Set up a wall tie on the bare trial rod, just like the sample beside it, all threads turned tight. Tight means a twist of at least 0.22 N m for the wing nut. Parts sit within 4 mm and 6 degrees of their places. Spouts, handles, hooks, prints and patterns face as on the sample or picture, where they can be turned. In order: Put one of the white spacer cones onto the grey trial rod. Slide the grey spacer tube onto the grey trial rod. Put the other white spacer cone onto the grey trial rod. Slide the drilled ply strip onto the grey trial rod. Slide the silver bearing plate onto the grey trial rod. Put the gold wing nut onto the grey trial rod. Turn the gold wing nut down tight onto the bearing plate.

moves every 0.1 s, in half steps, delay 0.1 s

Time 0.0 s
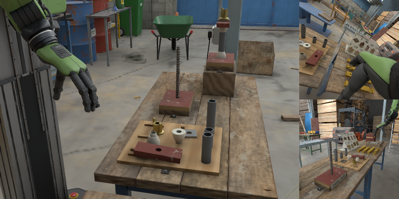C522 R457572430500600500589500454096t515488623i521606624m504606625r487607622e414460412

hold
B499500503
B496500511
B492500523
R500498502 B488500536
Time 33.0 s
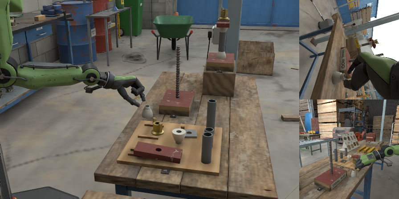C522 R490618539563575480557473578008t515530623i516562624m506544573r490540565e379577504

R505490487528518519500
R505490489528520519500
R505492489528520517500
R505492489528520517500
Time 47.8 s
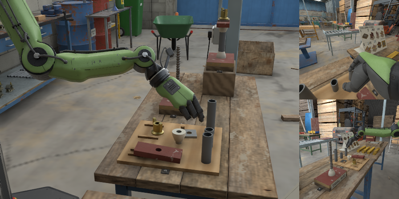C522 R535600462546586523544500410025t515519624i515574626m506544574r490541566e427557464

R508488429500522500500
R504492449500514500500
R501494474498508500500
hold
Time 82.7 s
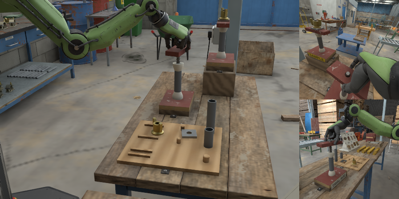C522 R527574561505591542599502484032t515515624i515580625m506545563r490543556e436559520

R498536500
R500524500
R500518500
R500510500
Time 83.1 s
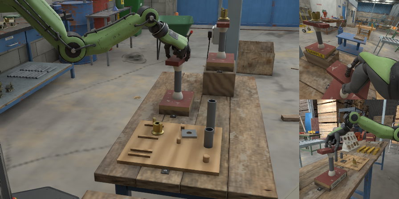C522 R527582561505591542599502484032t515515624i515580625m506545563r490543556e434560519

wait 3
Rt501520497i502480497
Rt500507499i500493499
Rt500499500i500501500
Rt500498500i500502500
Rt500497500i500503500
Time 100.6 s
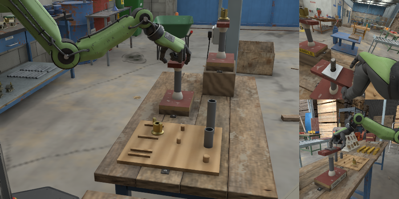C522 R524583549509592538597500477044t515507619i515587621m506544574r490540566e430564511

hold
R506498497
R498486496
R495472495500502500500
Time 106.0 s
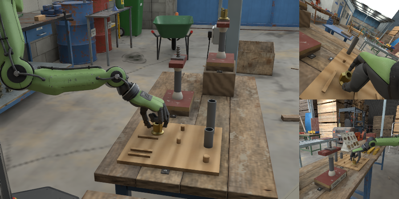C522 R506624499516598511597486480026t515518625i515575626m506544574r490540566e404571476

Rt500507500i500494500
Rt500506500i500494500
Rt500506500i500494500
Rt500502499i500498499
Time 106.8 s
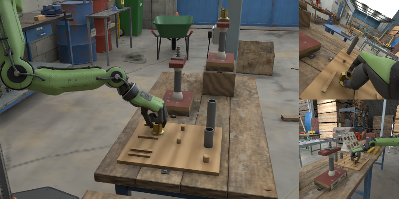C522 R506624499516598511597487479012t515528624i515566625m506544572r490540564e404571476

R502460502500504500500m500500497r500500497
R503438510m500500497r500500497
R507424523m500500497r500500497
R513418547500498500500
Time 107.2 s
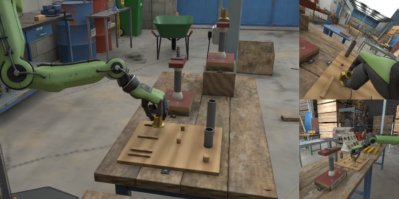C522 R507615500516598510596486478012t515529624i515566625m506544569r490540561e405570475

R522418564500492500500t501519494m500500497r500501497
R525420574500490500500
R525420574500488500500
R523420574500486500500m500500497r500501498
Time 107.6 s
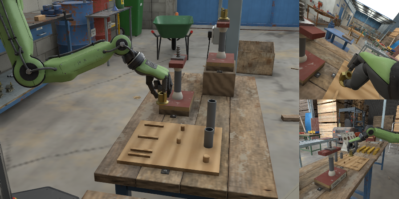C522 R511599512516598511598487482012t515528624i515566625m506544566r490541558e411571482

R523420574500486500500
R523420574502484500500
R523420574502484500500m500501499r500501499
R525418574500482500500
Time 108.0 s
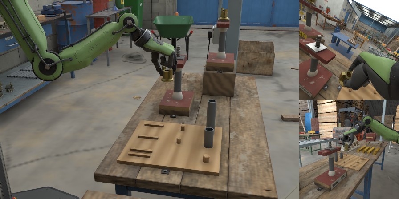C522 R516583527514598513599486493012t515528624i515566625m506544563r490542556e421569494

R525418574500482500500
R525420574500480500500
R523422574500480500500
R523428574502480500500
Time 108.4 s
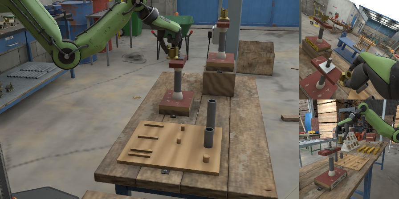C522 R521564544512598514599487508012t515528624i515566625m506545563r490543556e435561511

R523440576502480500500
R525464576502482500500
R522486570500482500500
R514508549500488500500
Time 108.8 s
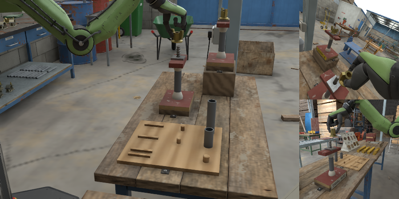C522 R526556557510598516597487519012t515529624i515566625m506545563r490543556e441555520

R507518525
R501514510502498498500
hold
hold
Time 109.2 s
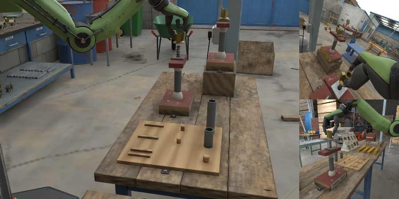C522 R527559562510598517596486523012t515528624i515566625m506545563r490543556e441553524

hold
R500504498498500502500
R500510496
R500512496498498502500
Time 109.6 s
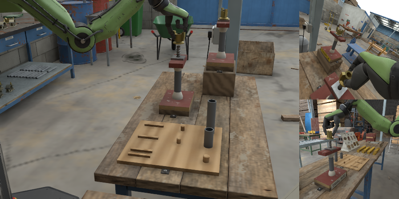C522 R527560562509598516596487523012t515529624i515566625m506545563r490543556e441553524

R498510498
R498508500
R498510500500500500500
hold
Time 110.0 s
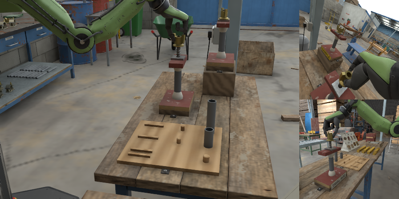C522 R527562562509598515596488524012t515529624i515566625m506545563r490543556e440554524

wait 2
R498500500t500514496i502484495
Rt500505499i501495499
Rt500499500i500501500
Rt500498500i500502500
Rt500497500i500503500
R500500500t500496500i500503500
Rt500493500i500506500m500499505r500498504
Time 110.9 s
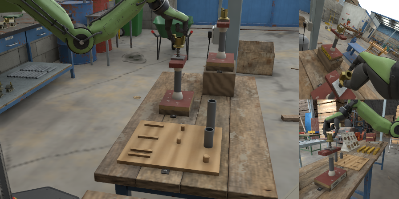C522 R527563562509598516596488524016t515527624i515570626m506545563r490543556e440554524

Ri500504500m500500506r500497506
Ri500502500m500500506r500497507
Rt500498500m500500506r500499506
Rm500499505r500500504
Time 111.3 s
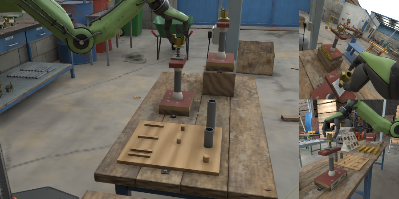C522 R527563562509598516596488524024t515520624i515575626m506545568r490540561e440554524

Rm500499504r500501503
R500496500t500504500i500495500
R500482500i500494500r500500501
R500468500t500504500i500494500
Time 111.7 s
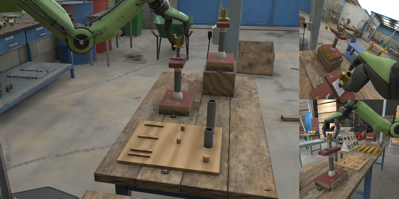C522 R527563562509598516596488524024t515520624i515574626m506543574r490540566e440554524

R500460498t500504500i500494500
R500462496500502502500i500494500
R499474490505510505500t500503500i500494500
R500488484509520511500t500504500i500494500
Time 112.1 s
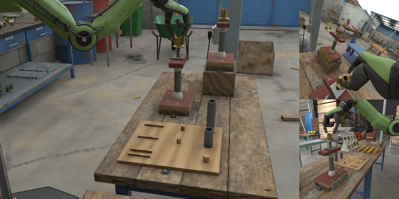C522 R527556561509598516596488523015t515525624i515566626m506543574r490540566e443552525

R501496478512526515500i501494500
R501498476512526515500t500504500i501494500
R499500476510524513500t500504500i501494500
R498500482509520511500t500504500i501494500
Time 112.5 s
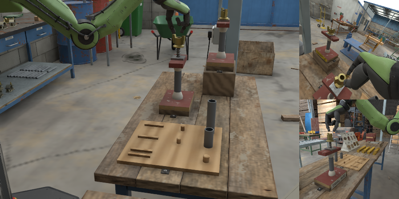C522 R527554558503597522600495507007t515529624i516559626m506543574r490540566e445550522

R499500488t500504500i501494499
R500500496502504502500t500504500i500495499
Rt500504500
Rt500504500
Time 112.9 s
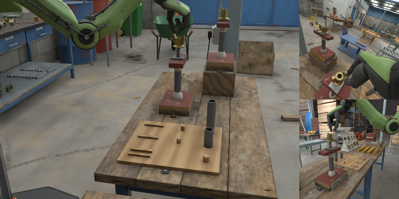C522 R526554555501597526600500498000t515534624i517552625m506543574r490540566e446550521

R498502500t500504500
R490508501t500504500
R482516504500496500500t500505500
R475522511500494500500t500505500
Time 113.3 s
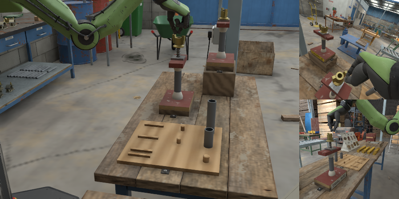C522 R526554555501597526600500498000t515538624i517551625m506543574r490540566e445551521

R476522521500490500500t500503499i501497499
R481520530500488500500t500505498i501494498m500500498r500500498
R490514537500488500500m500500497r500500497
R503508540500488500500m500500497r500500497
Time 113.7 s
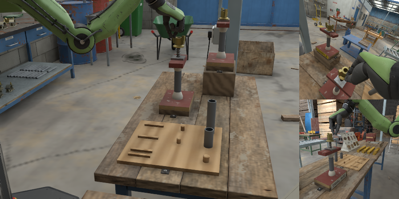C522 R521559559499597526600500504000t515540625i517552625m506544574r490540566e441554523

R513504541500490500500m500500497r500500497
R528502535500494500500m500500497r500501498
R539502526r500501498
R545504509500504500500
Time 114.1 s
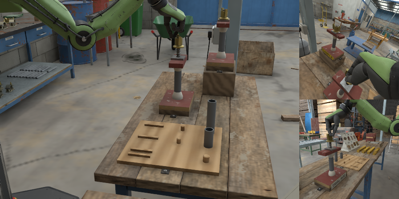C522 R523560566497597526599500511000t515539624i517550625m506544569r490540562e442551527

R547504490500508500500t501505498i501497499
R539504471500512500500
R527502459500514500500t500504498
R508504451500514500500t498509497i501493497
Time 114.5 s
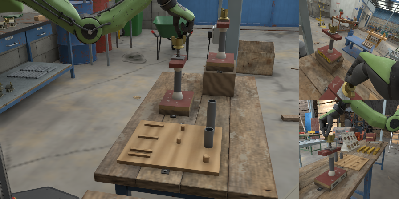C522 R532560566498597526600500506000t517539624i517550625m506544568r490541561e447546526

R490506449500512500500t497513496i502487495m500501498r500501498
R471506455500508500500t499513495i502485494m500500497r500501497
R458506467t498512496m500500497
R452506487500498500500m500500497r500501497
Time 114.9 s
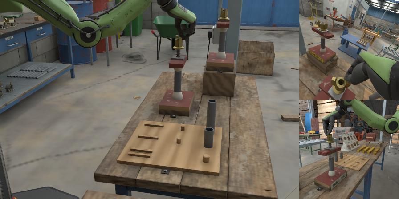C522 R532561557501597526600500498000t518543623i518553626m507544567r490542559e446549521

R452504506500494500500
R459504525500488500500t500508497i502489496m500501497r500501498
R470504538500486500500t500501499i501496499m500501498
R487502546500484502500t500501499i501496499m500500501r500500501
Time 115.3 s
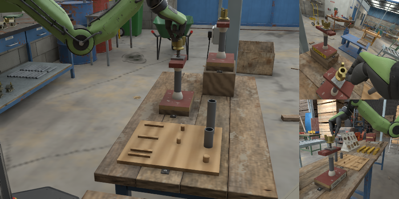C522 R523562557500597526600500501000t516542624i517552626m507544564r490543556e440555521

R504502548500486502500t500504498i501494498m500499504r500499503
R521502544500490500500t500510497i502489496
R534504534t501514495i503486494m500500501r500500501
R542502517500502500500m500501498r500500498
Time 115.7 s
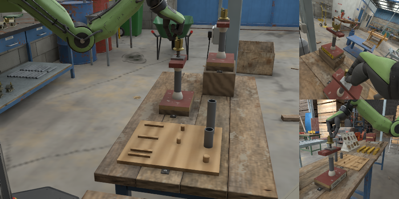C522 R523563566497597525599500511000t516540624i517550625m507544566r490542559e442551527

R546504501500506500500t501514495r500501498
R544504479500510500500t500514495i497488495m500501498
R534504466500512500500t500510497i495493497m500501498r500501498
R517502454500514500500t500506498i496495498
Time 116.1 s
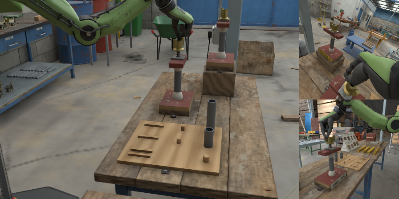C522 R531563567497597526600501507000t516541624i522549625m507545564r490543557e446547527

R500504446500514500500t499512496i501487495m500499500r499500500
R478504446500512500500t500511497i502489496m500499501r500499501
R463504458t501512496i501488495r500499502
R454504481t501509498i500492497m500500501
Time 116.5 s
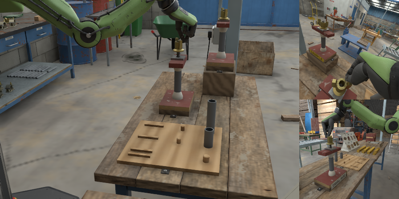C522 R533563558500596526600500498000t514541624i518550625m507545563r490543556e446550521

R452504500500496500500t502503500i500499500m500499504r500499504
R456504517500490500500t502503500i500501500m500499506r500498505
R465504528500486500500m500499507r500498506
R479502543500486500500t502505499i500497499
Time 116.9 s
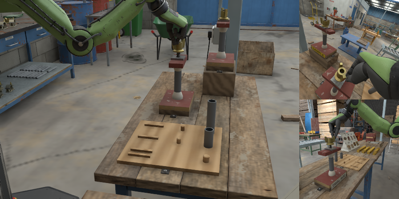C522 R524564556500597526600500500000t513541625i517551626m507544567r490541560e440556520

R494502549500486500500t502503499i500498499m500500503r500500503
R514502549500488500500m500500502
R529504541500492500500t502504499m500500502
R541502525500498500500t502504499i500501500r500500501
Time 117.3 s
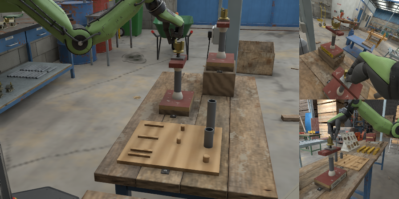C522 R523565566497597526599500510000t513539625i517549625m507543572r490541564e440553526

R545502507500504500500m500500501
R545502487500508500500m500500501r500500501
R539504473500512500500
R526504461500514500500
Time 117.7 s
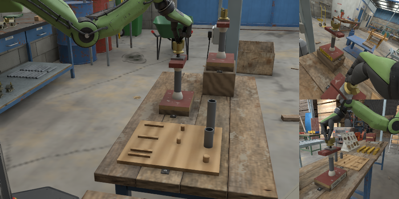C522 R530565567497597526600500508000t514538626i517549625m507543574r490541565e445549527

R510504448500514500500
R490506445500512500500
R472508449498508500500
R456508467t497505499i501496499
